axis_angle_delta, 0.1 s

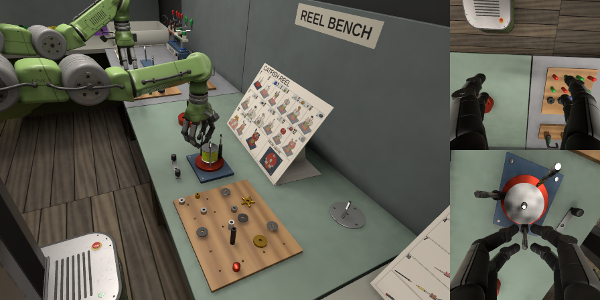R 587 -98 80, 0 0 -100, -94 -34 0, 18, tips 19 -17 147, 18 17 147, -18 17 146, -18 -17 146. L 445 373 199, 0 0 -100, -1 100 0, 126, tips 18 74 147, 18 -74 147, -18 -74 147, -18 74 147. Base. Camera 315 -826 588, 38 73 -57, 90 -42 6

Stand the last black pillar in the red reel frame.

right position: 0.0 0.0 0.7; gripper: 1.8; thumb: 0.0 0.0 0.0; index: 0.0 0.0 0.0; middle: 0.0 0.1 0.0; ring: 0.0 0.0 0.0
left position: 0.0 0.0 0.0
base: 0.0 0.0 0.0
